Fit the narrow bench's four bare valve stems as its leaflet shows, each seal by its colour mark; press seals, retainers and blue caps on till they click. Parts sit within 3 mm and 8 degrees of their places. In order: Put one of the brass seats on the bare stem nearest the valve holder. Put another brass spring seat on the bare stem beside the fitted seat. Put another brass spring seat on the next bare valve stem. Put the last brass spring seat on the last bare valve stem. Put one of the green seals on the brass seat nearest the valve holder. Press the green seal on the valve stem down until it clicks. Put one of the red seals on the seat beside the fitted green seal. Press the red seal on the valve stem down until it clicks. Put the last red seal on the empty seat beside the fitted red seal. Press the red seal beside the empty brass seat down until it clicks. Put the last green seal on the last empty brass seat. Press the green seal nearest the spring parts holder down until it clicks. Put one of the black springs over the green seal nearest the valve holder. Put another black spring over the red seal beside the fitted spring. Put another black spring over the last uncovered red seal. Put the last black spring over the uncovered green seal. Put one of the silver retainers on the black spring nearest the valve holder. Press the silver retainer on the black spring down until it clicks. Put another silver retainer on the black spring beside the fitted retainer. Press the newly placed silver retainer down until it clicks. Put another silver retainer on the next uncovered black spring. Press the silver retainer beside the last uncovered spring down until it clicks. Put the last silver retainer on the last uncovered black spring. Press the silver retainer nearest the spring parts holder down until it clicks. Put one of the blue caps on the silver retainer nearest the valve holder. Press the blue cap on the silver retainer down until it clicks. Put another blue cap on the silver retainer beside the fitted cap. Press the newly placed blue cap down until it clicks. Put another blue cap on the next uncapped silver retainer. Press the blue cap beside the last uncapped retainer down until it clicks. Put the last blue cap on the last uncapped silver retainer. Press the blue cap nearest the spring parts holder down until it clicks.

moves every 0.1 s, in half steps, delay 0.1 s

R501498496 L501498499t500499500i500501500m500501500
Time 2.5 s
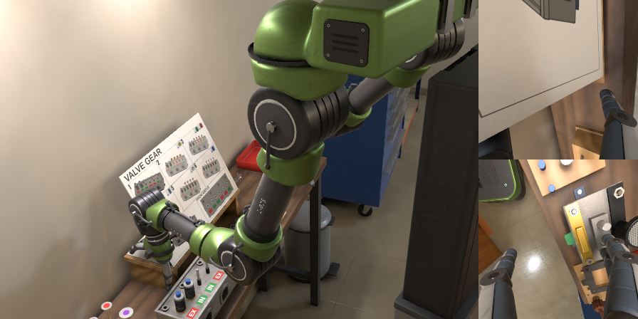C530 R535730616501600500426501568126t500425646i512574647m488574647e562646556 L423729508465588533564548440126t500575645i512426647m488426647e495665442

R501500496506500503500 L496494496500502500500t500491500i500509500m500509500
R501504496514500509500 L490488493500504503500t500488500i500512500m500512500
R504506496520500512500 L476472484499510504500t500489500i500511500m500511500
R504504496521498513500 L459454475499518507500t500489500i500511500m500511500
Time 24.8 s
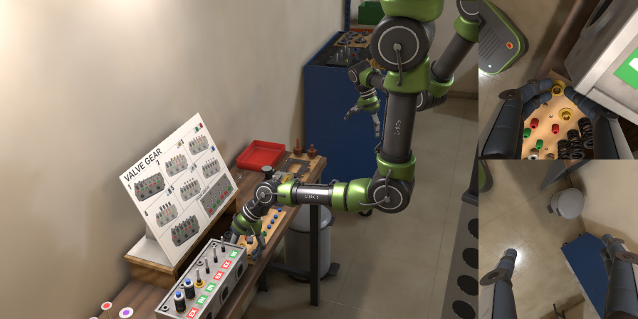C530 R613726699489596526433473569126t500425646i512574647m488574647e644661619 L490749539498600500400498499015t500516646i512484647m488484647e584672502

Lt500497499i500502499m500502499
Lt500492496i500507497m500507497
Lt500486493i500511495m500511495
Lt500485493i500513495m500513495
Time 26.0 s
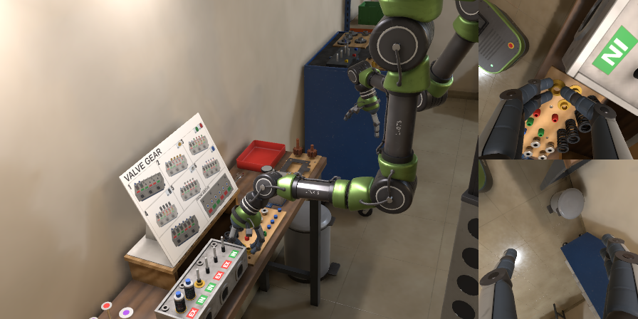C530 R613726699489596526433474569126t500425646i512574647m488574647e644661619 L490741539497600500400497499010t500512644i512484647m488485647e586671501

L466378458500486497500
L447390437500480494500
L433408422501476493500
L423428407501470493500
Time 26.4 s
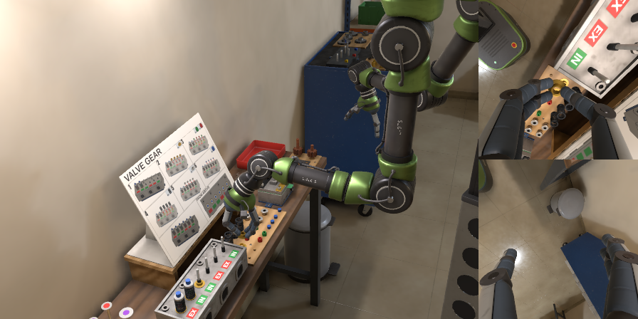C530 R613726699489596526433474569126t500425646i512574647m488574647e644661619 L486722533498600500400498493010t500512644i512484647m488485647e584672502

L417448399501468493500
L415468394501466493500
L417482396501468493500
L425498407501472493500
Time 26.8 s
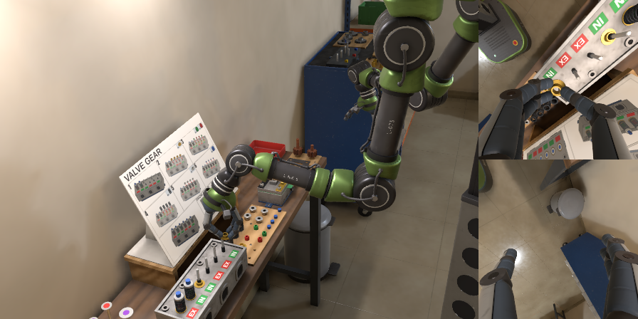C530 R613726699489596526433474569126t500425646i512574647m488574647e644661619 L473713519502600501403502477010t500512644i512484647m488485647e573671505

L439508422500476494500
L458518448500484497500
L478522471499490499500
L492518488
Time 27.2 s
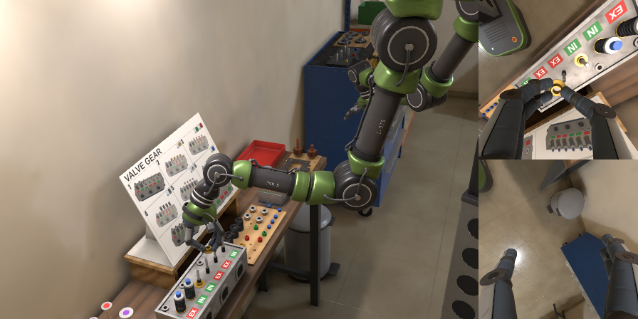C530 R613726699489596526433474569126t500425646i512574647m488574647e644661619 L462713506506600502407506464010t500512644i512484647m488485647e561669504

hold
hold
L501500499
hold
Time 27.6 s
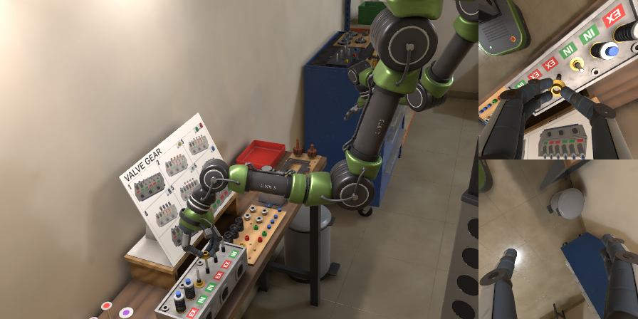C530 R613726699489596526433473569126t500425646i512574647m488574647e644661619 L461716505506600502408506462010t500512644i512484647m488485647e560669504

hold
L501504499504500498500
L500514497506500497500
L500530497
L500546497
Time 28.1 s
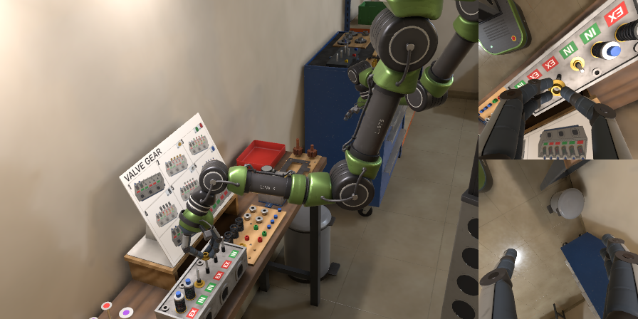C530 R613726699489596526433474569126t500425646i512574647m488574647e644661619 L461717505507600504408508462010t500512644i512484647m488485647e560669504

L501560499
L501566499
L501560499
L503546500
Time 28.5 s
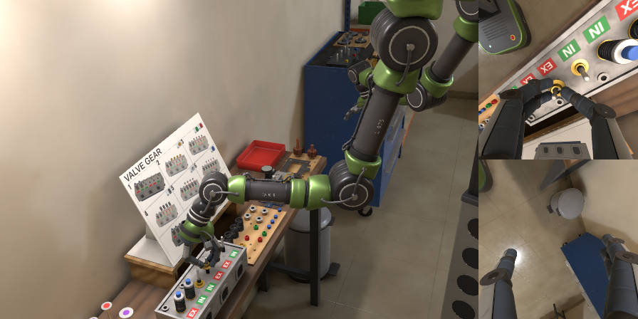C530 R613726699489596526433474569126t500425646i512574647m488574647e644661619 L461726505508600504408509462010t500512643i512484647m488485647e560669504

L501528499
hold
hold
hold
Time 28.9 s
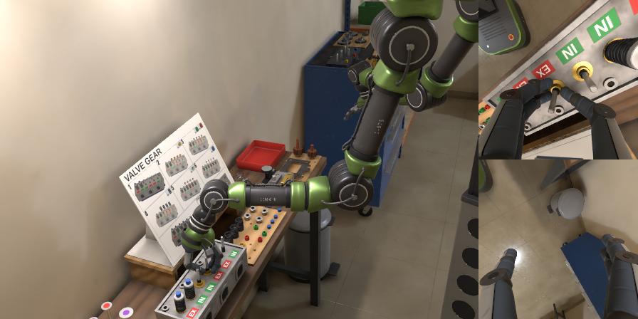C530 R613726699489596526433474569126t500425646i512574647m488574647e644661619 L461731505507600504408508462010t500511643i512484647m488484647e559668504

hold
Lt500494498i500507498m500507498
Lt500499500i500499500m500499500
Lt500502500i500498500m500498500
Li500498500m500498500
Lt500502500
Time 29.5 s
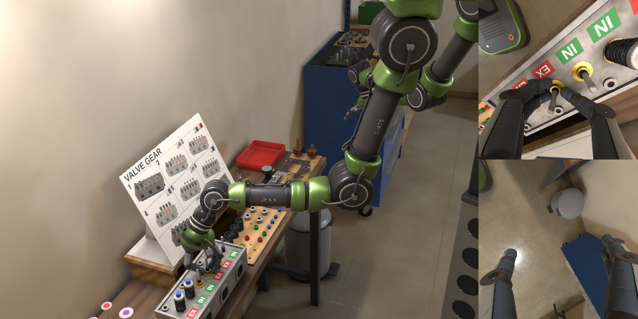C530 R613726699489596526433474569126t500425646i512574647m488574647e644661619 L461731505507600504408508462012t500512644i512482647m488483647e559669504

L503498500
L503492500t500503501
L503482500t500504501i500501499
L501462499t500504501m500500499
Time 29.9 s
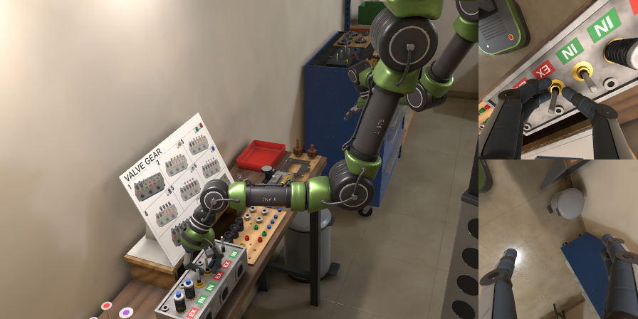C530 R613726699489596526433474569126t500425646i512574647m488574647e644661619 L461730505507600504408508462016t500514644i512481647m488482647e560669504

L501436499t500503501
L507412510500502500500t500502501
L517396529499504501500
L532408557499510504500
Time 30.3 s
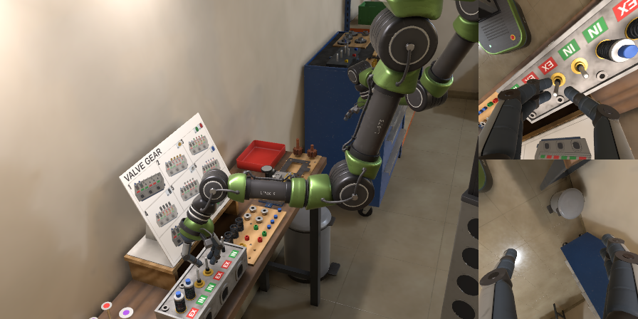C530 R613726699489596526433474569126t500425646i512574647m488574647e644661619 L461721505507600504408508463019t500518645i512483646m488482646e560669504

L547436587497516506500
L560476609498520509500
L564510622498522509500
L563540621498522509500
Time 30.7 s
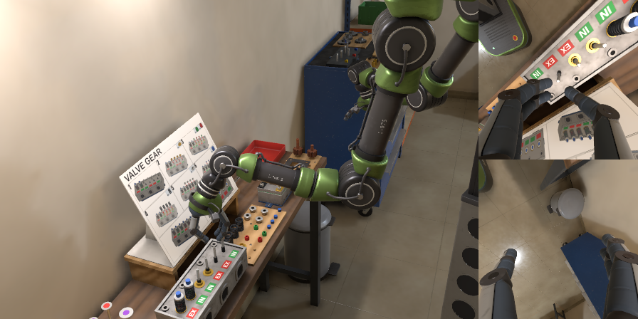C530 R613726699489596526433474569126t500425646i512574647m488574647e644661619 L468712519504600502405504470019t500518645i512483646m488482646e565670506

L558566614498522509500
L552590600496520507500
L546610583497516506500
L534616564499512504500
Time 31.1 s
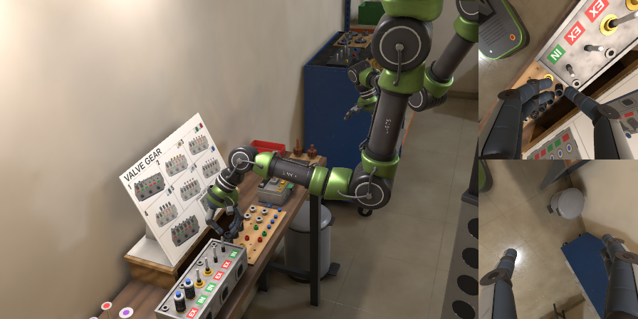C530 R613726699489596526433474569126t500425646i512574647m488574647e644661619 L476722536499600499402499481019t500518645i512483646m488482646e573671506

L524616541500508503500
L515598525
L509574511
L504548504
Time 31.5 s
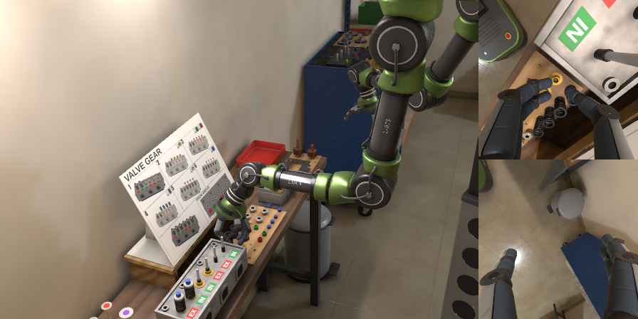C530 R613726699489596526433474569126t500425646i512574647m488574647e644661619 L480739543498600499401498485019t500518645i512483646m488482646e575671507

L503526500
L501510499501500501500
hold
hold
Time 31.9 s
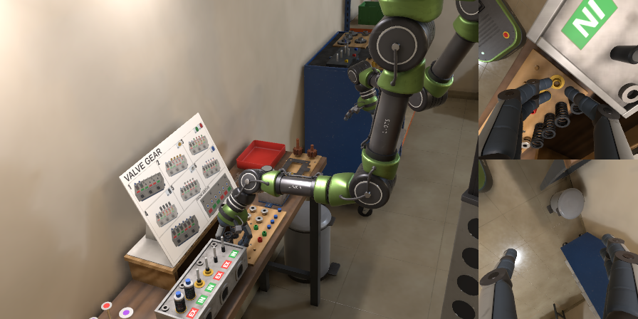C530 R613726699489596526433473569126t500425646i512574647m488574647e644661619 L480744544498600499401498486019t500518645i512483646m488482646e574671507

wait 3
L503504497
L503512497
L503524497
L501532499
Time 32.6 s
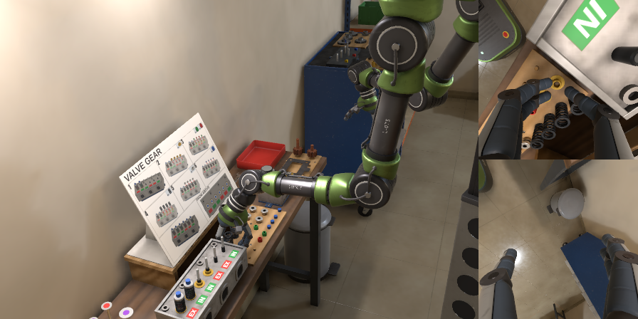C530 R613726699489596526433474569126t500425646i512574647m488574647e644661619 L480744543497600499401497485019t500518645i512483646m488482646e575671507

L501530499
L501524499
L501514499
L501508499
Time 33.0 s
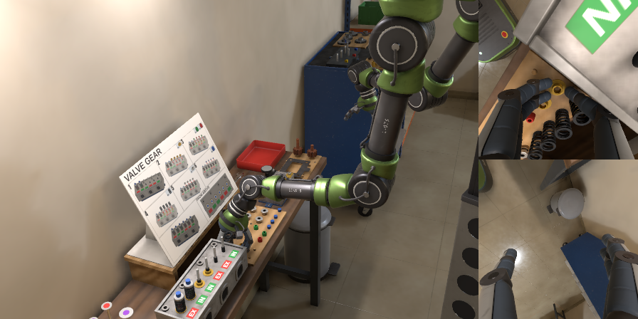C530 R613726699489596526433474569126t500425646i512574647m488574647e644661619 L480749543497600499401497485019t500518645i512483646m488482646e574671508

hold
hold
Li500499501m500500501
hold
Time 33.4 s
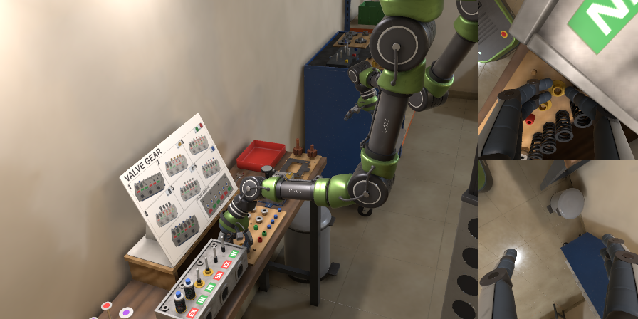C530 R613727699489596526433473569126t500425646i512574647m488574647e644661619 L480749543498600499401497485019t500518645i512483646m488483646e573671508

Lt500496500i500503501m500503501
Li500504500m500504500
Lt500495500i500505500m500505500
Lt500495500i500505500m500505500
Lt500498499i500502499m500502499
Lt500492497i500506498m500506498
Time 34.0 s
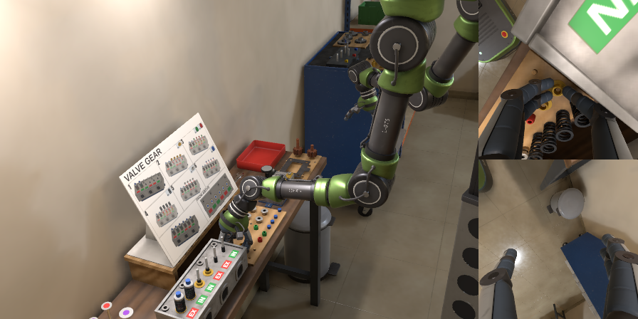C530 R613727699489596526433473569126t500425646i512574647m488574647e644661619 L481749543498600499401498485013t500515646i512485647m488485647e573671508

Lt500487494i500511496m500511496
Lt500485493i500512495m500512495
L500502497t500485493i500513495m500513495
L500494497
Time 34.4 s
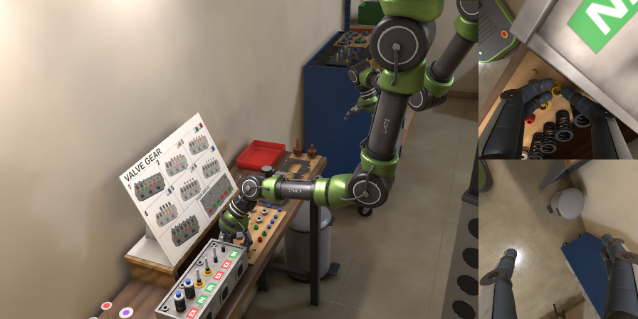C530 R613727699489596526433473569126t500425646i512574647m488574647e644661619 L480749543498600500401498485011t500513644i512485647m488484647e573671508

L500482497
L500458497
L500432497
L498404493
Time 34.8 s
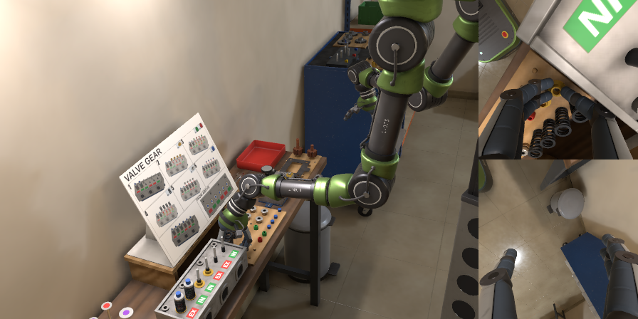C530 R613727699489596526433474569126t500425646i512574647m488574647e644661619 L480746543497600500401497485011t500512644i512484647m488484647e574671507

L497386486500498500500
L492374476500494497500
L486372465501492496500
L472384445503486494500
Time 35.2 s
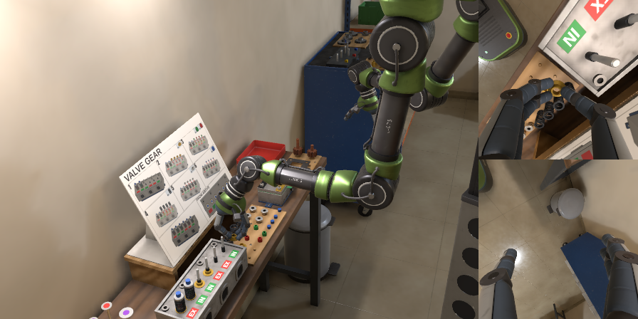C530 R613726699489596526433474569126t500425646i512574647m488574647e644661619 L479729541498600500401498484011t500512644i512484647m488484647e576671506

L463404422504482490500
L452434401505476488500
L449462393504474487500
L452484399504476490500
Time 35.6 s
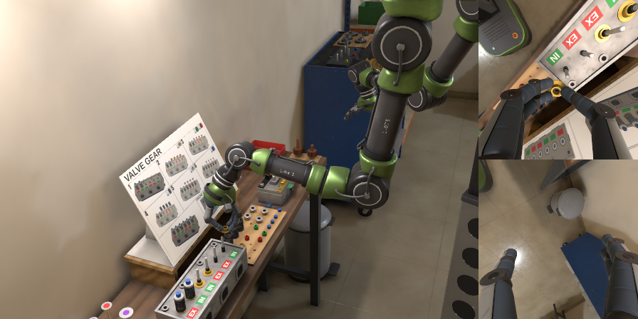C530 R613726699489596526433474569126t500425646i512574647m488574647e644661619 L473715530502600502403503474011t500512644i512484647m488484647e572671507

L460496411502478491500
L472506436503484494500
L483512460501490496500
hold
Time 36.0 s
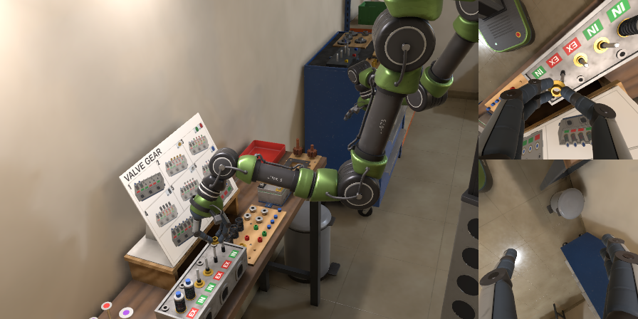C530 R613726699489596526433474569126t500425646i512574647m488574647e644661619 L467714517507600504407508464011t500512644i512484647m488484647e565670506

hold
hold
L501500499
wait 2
L501504499499500504500
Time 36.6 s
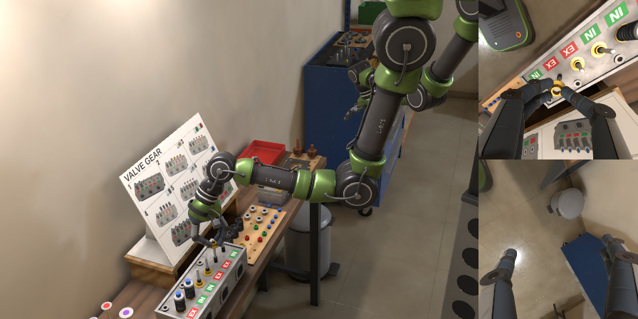C530 R613726699489596526433474569126t500425646i512574647m488574647e644661619 L467716515508600504408509462011t500512644i512484647m488484647e563669506

L501512499498500509500
L503528497
L503544497497500506500
L503560497
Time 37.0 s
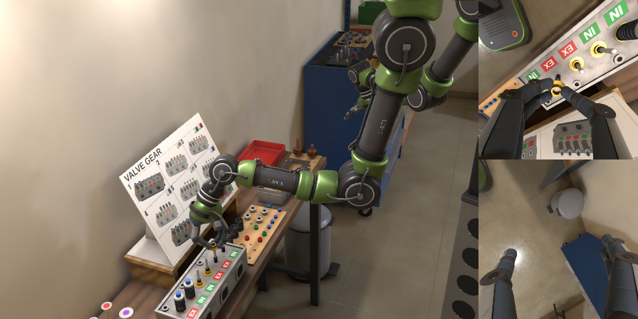C530 R613726699489596526433474569126t500425646i512574647m488574647e644661619 L466718515504600503408505462011t500512644i512484647m488484647e565670506

L501568499
L501562499
L501548499
L501528499
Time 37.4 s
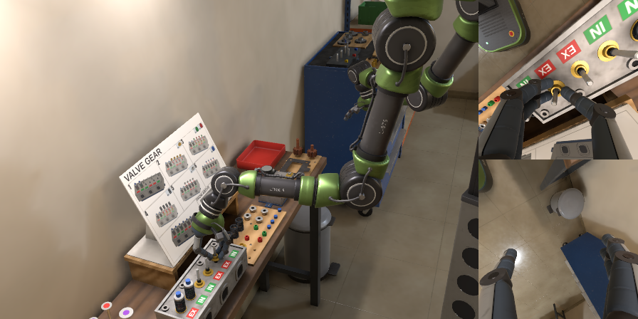C530 R613726699489596526433474569126t500425646i512574647m488574647e644661619 L466728515504600503407505462011t500512644i512484647m488484647e566670506

hold
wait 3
Lt500489495i500512495m500512495
Lt500496498i500507497m500507497
Lt500504501i500500499m500501499
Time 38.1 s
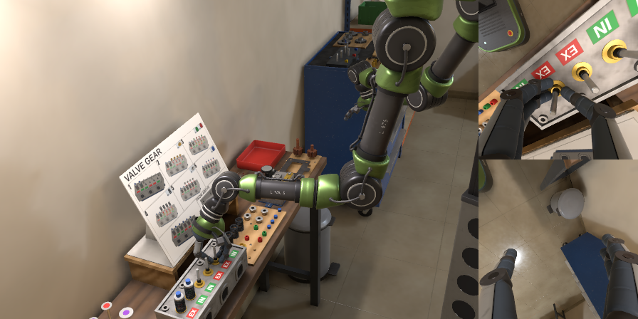C530 R613726699489596526433474569126t500425646i512574647m488574647e644661619 L466731515504600503408504462011t500512644i512484647m488484647e566670506

Lt500507502i500498500m500499500
Lt500507502m500498500
Lt500506501
L501494499t500505501i500499500m500499500
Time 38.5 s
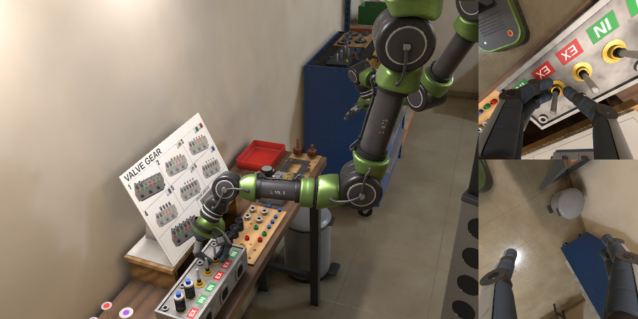C530 R613726699489596526433474569126t500425646i512574647m488574647e644661619 L466731515504600503407504462016t500517645i512483647m488483647e566670506

L501484499
L503462500
L503432503t500499500
L511414515499492501500t500498500
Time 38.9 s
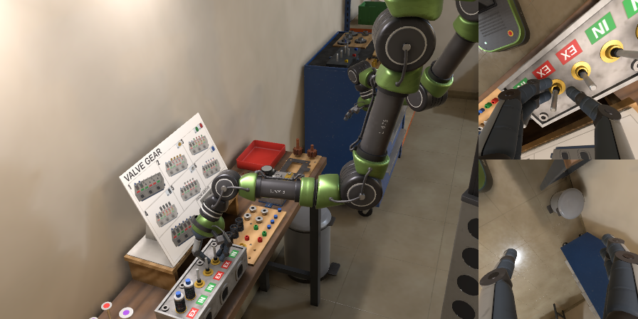C530 R613726699489596526433474569126t500425646i512574647m488574647e644661619 L466729515504600503408504462022t500521646i512482647m488482647e566670506

L520410537499478501500
L532426560497464503500
L540454578497456503500
L544482585496452502500
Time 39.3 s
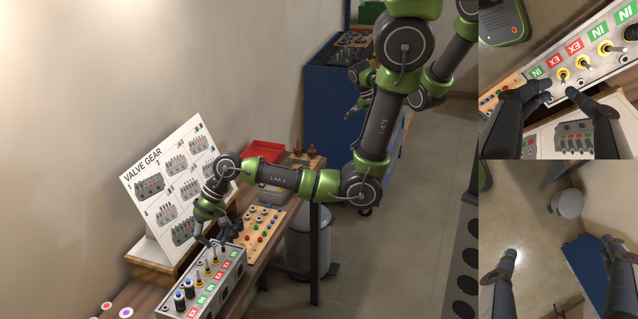C530 R613726699489596526433473569126t500425646i512574647m488574647e644661619 L469716520502600502411503454020t500519646i512482647m488482647e567670507

L546508589496450502500
L546530589496448502500
L546556589496448504500
L544580585496450504500
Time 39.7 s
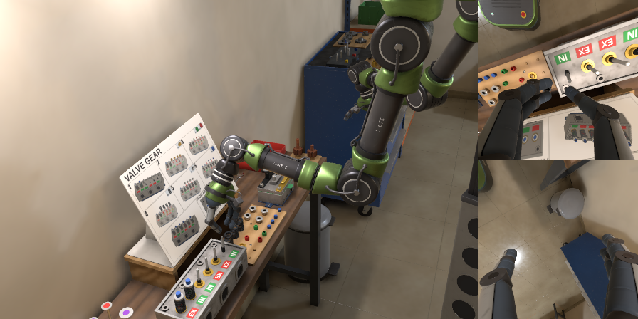C530 R613726699489596526433474569126t500425646i512574647m488574647e644661619 L475715533501600500426501433020t500519646i512482647m488482647e567670510

L541604579497452503500
L537612569497458503500
L532610560497464503500
L524594544499474501500
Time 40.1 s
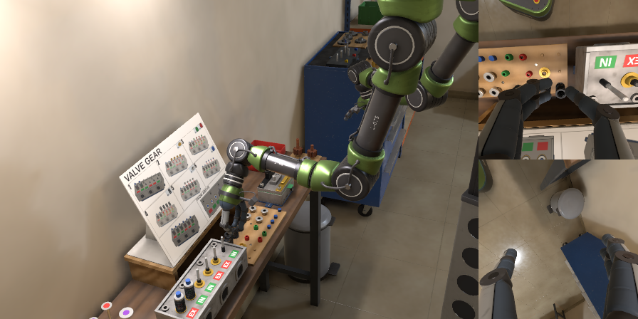C530 R613726699489596526433473569126t500425646i512574647m488574647e644661619 L482729546499600498446498416020t500519646i512482647m488482647e564669515

L517570526
L509546511500492500500
hold
L503510500
